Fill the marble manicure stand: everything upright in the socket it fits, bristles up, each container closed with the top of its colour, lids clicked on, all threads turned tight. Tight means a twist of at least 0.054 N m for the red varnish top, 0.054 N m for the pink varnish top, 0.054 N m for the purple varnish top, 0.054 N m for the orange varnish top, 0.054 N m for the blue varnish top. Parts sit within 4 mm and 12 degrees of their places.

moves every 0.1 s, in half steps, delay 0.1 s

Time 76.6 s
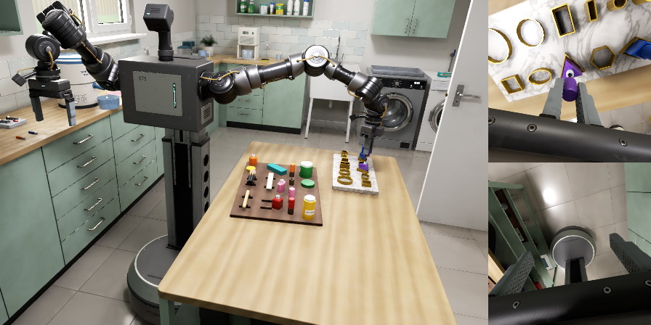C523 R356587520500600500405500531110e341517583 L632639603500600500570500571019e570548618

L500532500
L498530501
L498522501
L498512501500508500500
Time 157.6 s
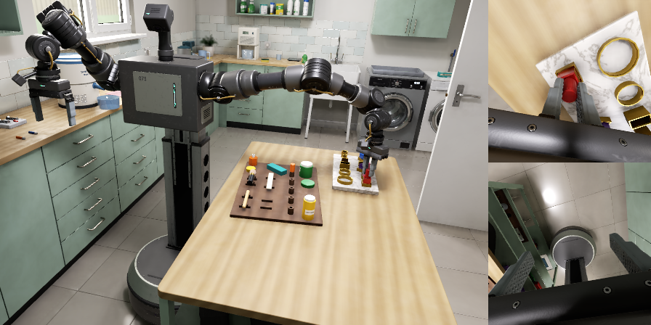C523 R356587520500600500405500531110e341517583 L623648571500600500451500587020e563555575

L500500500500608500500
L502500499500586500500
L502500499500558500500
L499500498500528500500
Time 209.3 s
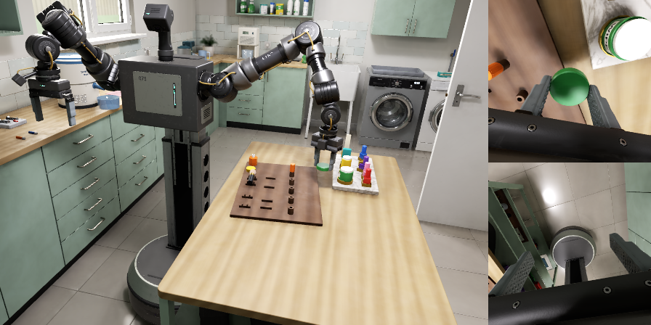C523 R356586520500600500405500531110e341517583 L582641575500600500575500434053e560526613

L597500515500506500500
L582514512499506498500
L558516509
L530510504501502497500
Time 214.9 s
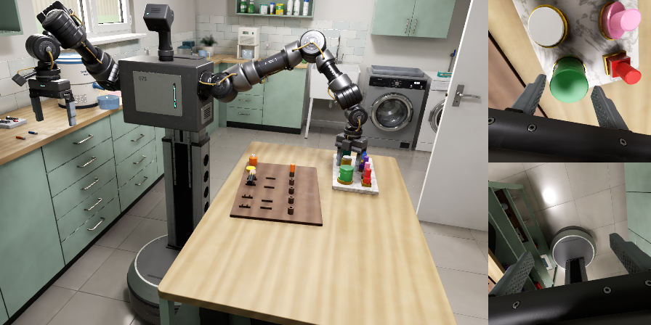C523 R356587520500600500405500531110e341517583 L604643578500600500571500430066e564533610

L498396501
L500402500
L500424500
L500456500
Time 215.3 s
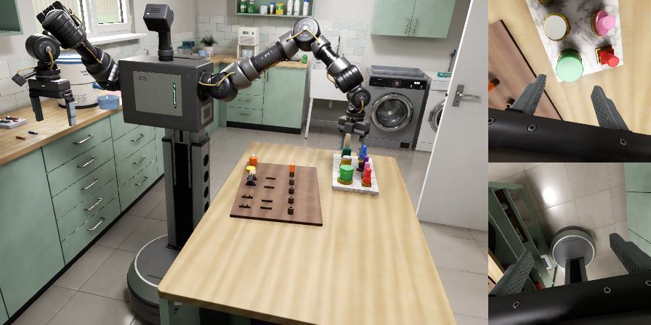C523 R356587520500600500405500531110e341517583 L604625578500600500571500430066e557522612

L500480500
hold
hold
hold
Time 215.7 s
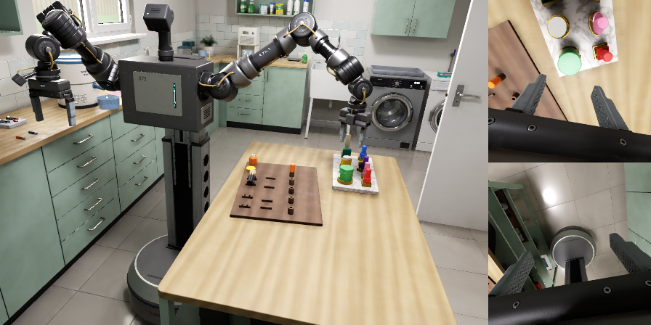C523 R356587520500600500405500531110e341517583 L604619578500600500571500430066e555519612

L500500500 B500500501
B500500510
B500500526
R502500499 L502500504 B500500545
R504500500 B499500561
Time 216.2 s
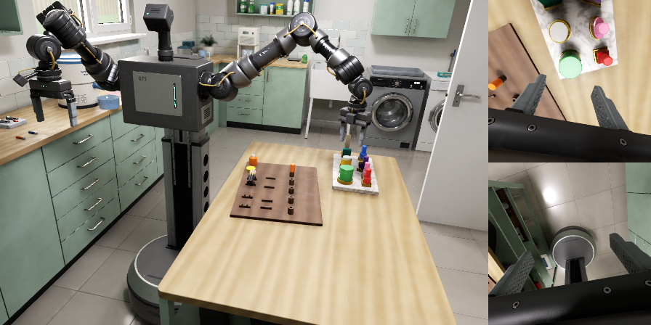C523 R358587518500600500404500528110e342517581 L605619582500600500573500432066e556519614

R507498501 L504502507 B498500572
B498500571
B500500563
B501500552
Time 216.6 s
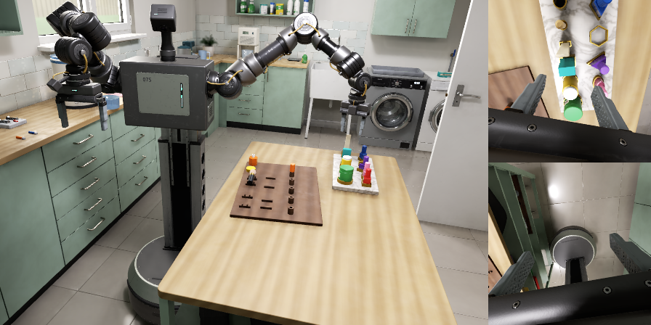C523 R385586509500600500401500510110e358517568 L616619618500600500584500446066e560519640

L494496494 B501500536
R493504495 L495496491 B501500518
B497500501
R496500502 L499500498 B488500490
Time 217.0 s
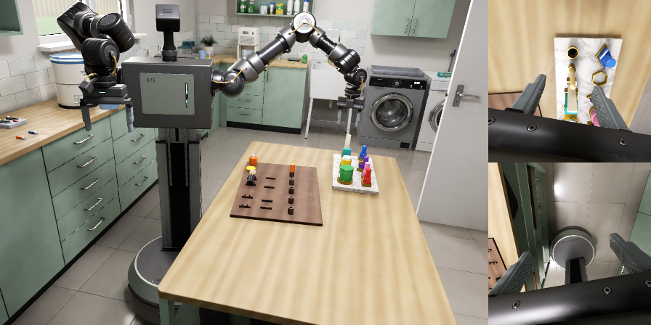C523 R401587505500600500400500499110e368517561 L618619639500600500590500456066e561519656

B476501482
L498498505 B464501475
R496494509 L498498505 B454502468
B446502463
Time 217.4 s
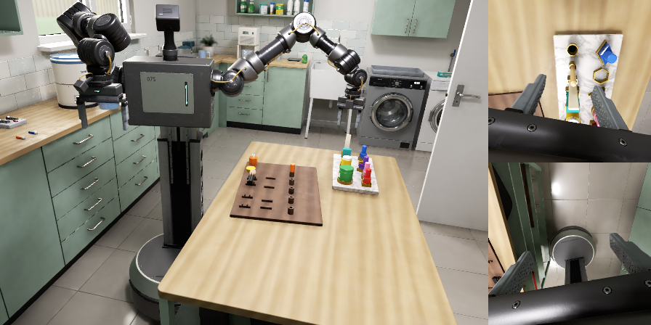C523 R394587514500600500400500504110e363517572 L617619637500600500588500452066e561519658

L500500500 B439503457
B433503455
R499498503 B430503451
B429503451
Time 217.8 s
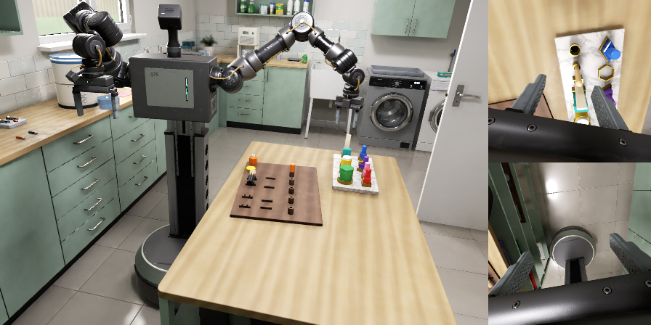C523 R379587544500600500401500516110e355517604 L615619639500600500581500442066e562519665

B429503450
B431503452
B436503455
B441503459
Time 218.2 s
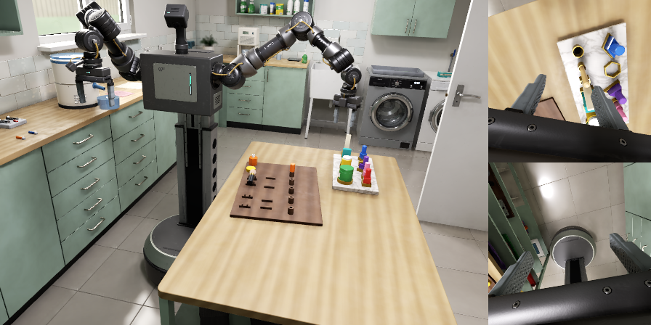C523 R366586581500600500404500529110e350517643 L614619641500600500572500431066e564519674

B450502465
B459501473
B469501480
R501504493 B480501486
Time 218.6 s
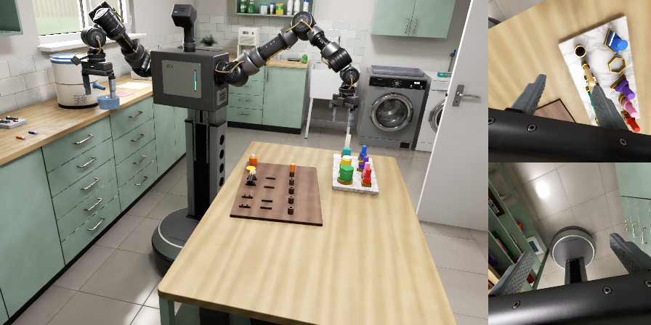C523 R360586608500600500408500539110e351517672 L613619643500600500565500424066e567519681

R501504493 L499500498
L499500498
hold
hold
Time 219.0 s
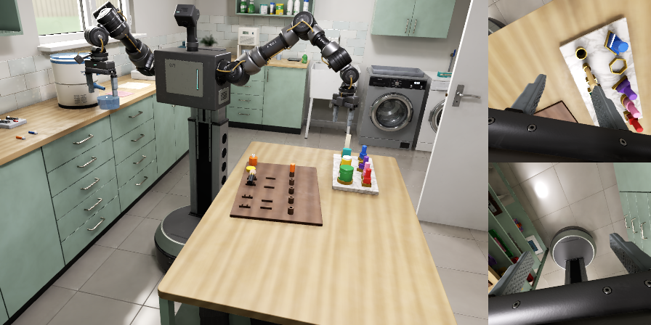C523 R360586614500600500409500541110e352517678 L613619644500600500563500422066e568519683

hold
hold
hold
hold
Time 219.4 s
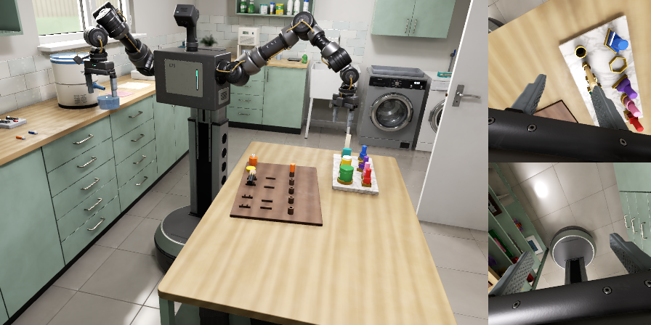C523 R359586614500600500409500541110e352517678 L613619643500600500563500422066e568519683

hold
hold
hold
L483498498500502500500 B500500500
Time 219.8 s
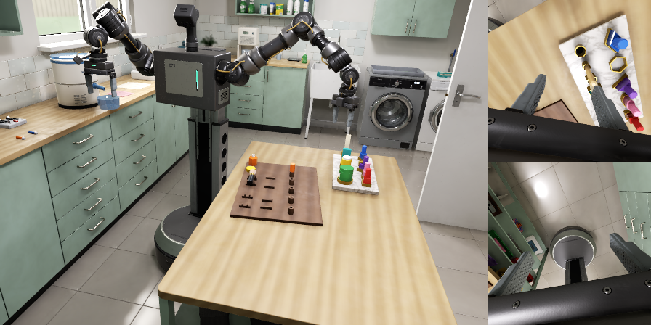C523 R359587614500600500409500541110e352517678 L612619643500600500563500422066e567519682

L459500493500504500480
L427500483500508500500
L402500479500512500500
L388498475500514500500
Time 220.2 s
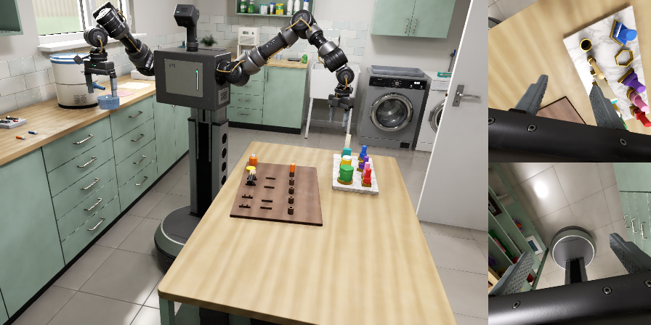C523 R359586614500600500409500542110e352517678 L608619642500600500561500421061e566517684

L384498475500514500500
L385498474500514500500
L384500475500516500500
L385504474501514502500e501502497
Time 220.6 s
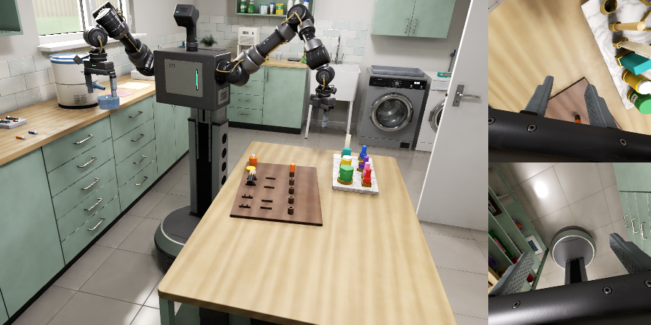C523 R359587614500600500409500542110e352517678 L583619636500600500553500415046e561511685

L385512474499514503500e523526496
L384528472499514503500e530536476
L388542475500514500500
L385556474500514500500
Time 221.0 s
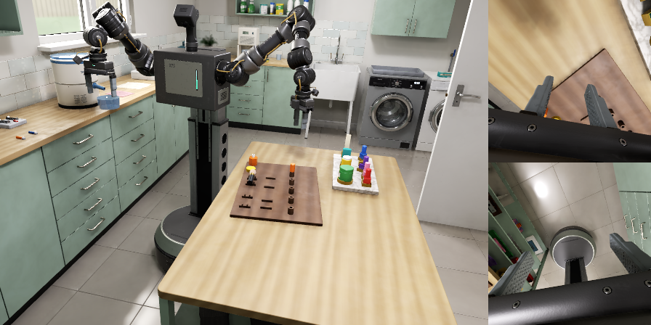C523 R359586614500600500409500542110e352517678 L561621631500600500544500410046e563514683

L383560473501514502500
L383562473501514502500
L384562475500514500500
L388562475498514501500e472554378
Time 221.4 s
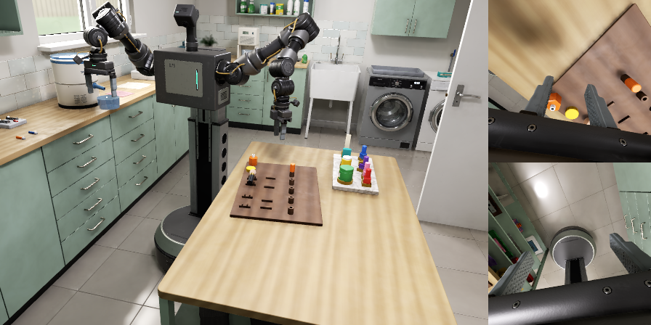C523 R359587614500600500409500542110e352517678 L538633626500600500535500406046e564522664

L393558476499514503500e455548381
L414546481499512503500
L436534487498508501500
L465518494498504501500
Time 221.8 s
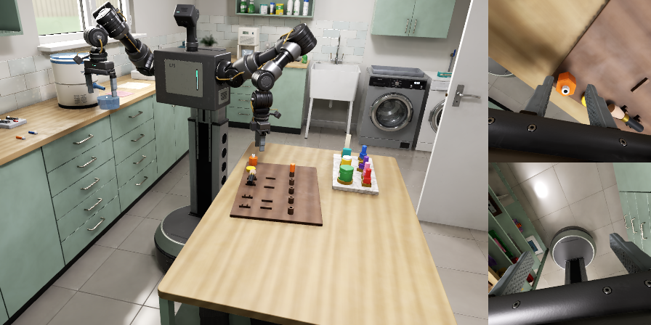C523 R359587614500600500409500542110e352517678 L518644621500600500527500404046e557531641

L487506498
hold
hold
hold
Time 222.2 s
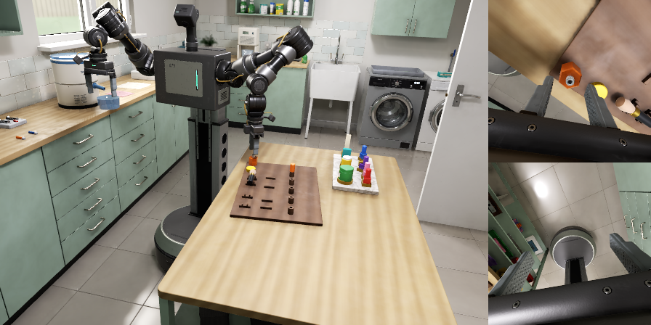C523 R359587614500600500409500541110e352517678 L513646621500600500525500403046e553532636

L500504500
L500512500
L500526500
L500536500
